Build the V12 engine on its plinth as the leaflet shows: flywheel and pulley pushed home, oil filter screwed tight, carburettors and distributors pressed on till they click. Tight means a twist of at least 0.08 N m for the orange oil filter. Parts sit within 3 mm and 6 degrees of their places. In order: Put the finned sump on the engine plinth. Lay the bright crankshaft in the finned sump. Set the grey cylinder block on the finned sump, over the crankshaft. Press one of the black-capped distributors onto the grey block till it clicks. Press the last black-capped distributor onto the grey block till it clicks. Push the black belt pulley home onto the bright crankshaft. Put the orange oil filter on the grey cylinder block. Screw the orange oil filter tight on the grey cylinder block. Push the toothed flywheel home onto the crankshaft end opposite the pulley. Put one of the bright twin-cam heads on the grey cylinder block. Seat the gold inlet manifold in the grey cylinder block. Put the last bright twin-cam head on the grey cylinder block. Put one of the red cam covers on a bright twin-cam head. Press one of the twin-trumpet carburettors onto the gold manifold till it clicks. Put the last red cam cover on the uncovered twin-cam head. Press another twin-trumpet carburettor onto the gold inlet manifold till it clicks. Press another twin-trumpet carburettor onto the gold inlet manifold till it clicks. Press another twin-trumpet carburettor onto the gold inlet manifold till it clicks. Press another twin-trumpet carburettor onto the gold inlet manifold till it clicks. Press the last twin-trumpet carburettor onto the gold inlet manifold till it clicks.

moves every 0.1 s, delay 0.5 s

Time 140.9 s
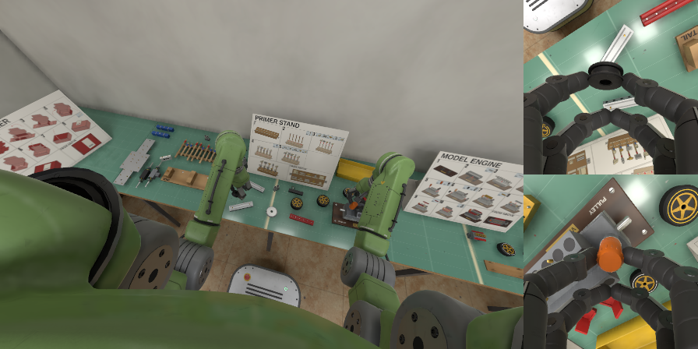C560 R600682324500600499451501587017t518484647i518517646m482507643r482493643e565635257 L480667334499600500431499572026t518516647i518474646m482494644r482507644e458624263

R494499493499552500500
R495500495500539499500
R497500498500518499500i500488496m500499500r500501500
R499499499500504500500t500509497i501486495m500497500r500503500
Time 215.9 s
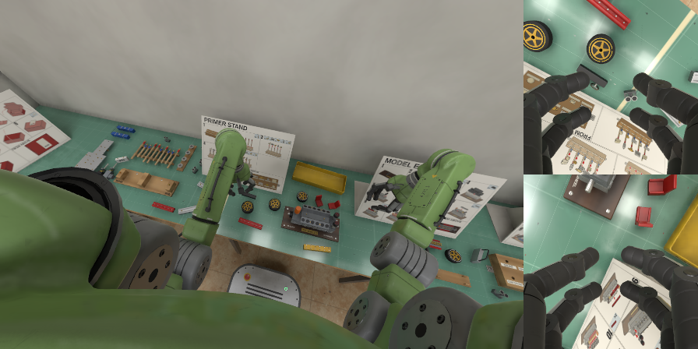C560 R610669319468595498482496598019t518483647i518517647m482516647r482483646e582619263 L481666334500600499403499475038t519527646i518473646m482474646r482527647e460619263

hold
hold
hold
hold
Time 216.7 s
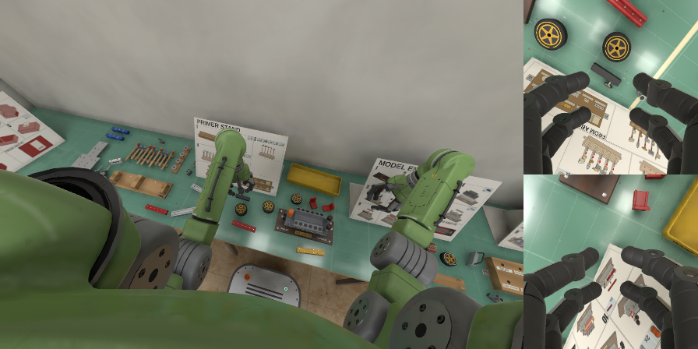C560 R609669319468595497481496598019t518483647i518517647m482516647r482483646e579619262 L480666334499600499403499475038t519527646i518473646m482474646r482527647e458619263

R537519480497510494500e509504493 L502500501
R541522477496512493500
R542522475496512492500
R541520475496512492500
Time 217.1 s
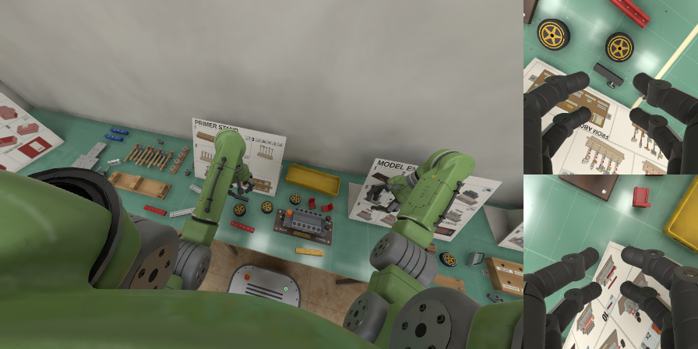C560 R611670318468595498483497598019t518483647i518517647m482516647r482483646e580620262 L480666334500600499403500475038t519527646i518473646m482474646r482527647e458619263

R541520475496512492500
R541521476495513492500
R540520477495512493500
R538519478495511494500
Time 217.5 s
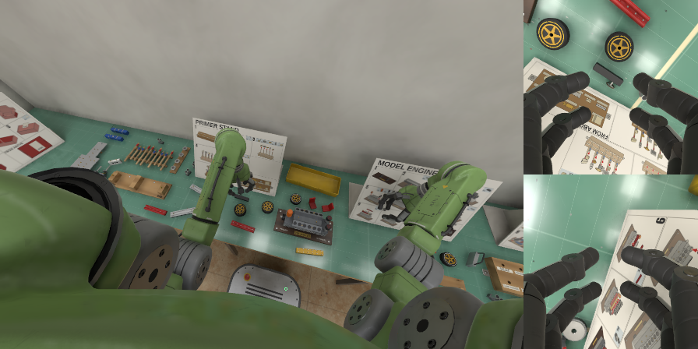C560 R626678309476597497498503600019t518483647i518517647m482516647r482483646e584623259 L480666334500600499403499475038t519527646i518473646m482474646r482527647e458619262

R531516482496509494500
R523511486497507495500
R511505492498504497500
hold
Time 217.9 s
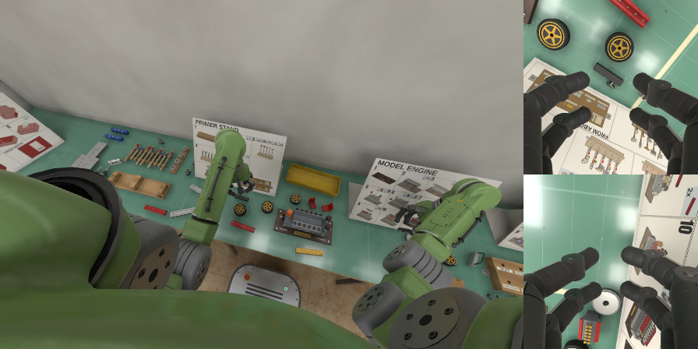C560 R642687300484598494515508599019t518483647i518517647m482516647r482483646e590624258 L481666334500600499403499475038t519527646i518473646m482474646r482527647e458619263

R499498499
hold
hold
hold
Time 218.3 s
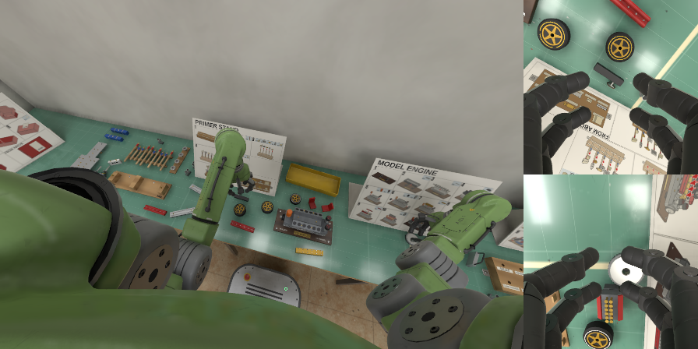C560 R656694292489599489530513595019t518483647i518517647m482516647r482483646e597624258 L480666334499600499403499475038t519527646i518473646m482474646r482527647e458619263

R499499500
R499499501
hold
hold
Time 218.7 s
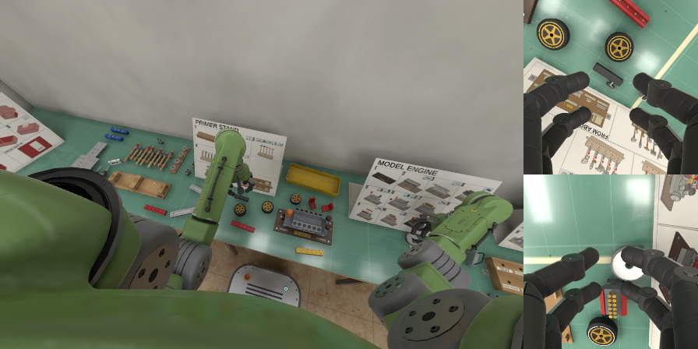C560 R657694291490599489530514594019t518483647i518517647m482516647r482483646e598624258 L480666334500600499403499475038t519527646i518473646m482474646r482527647e458619263

hold
R498509499
R498518499
R499521499
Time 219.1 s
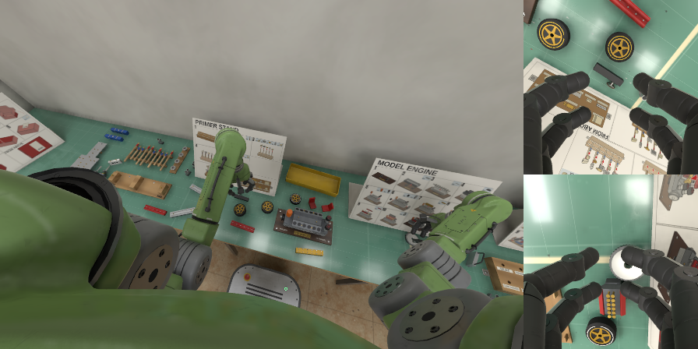C560 R657694292490599489530514594019t518483647i518517647m482516647r482483646e597624259 L480666334499600499403499475038t519527646i518473646m482474646r482527647e458619263

R499519500
R498515499
R499509499
R499506499
R498505499
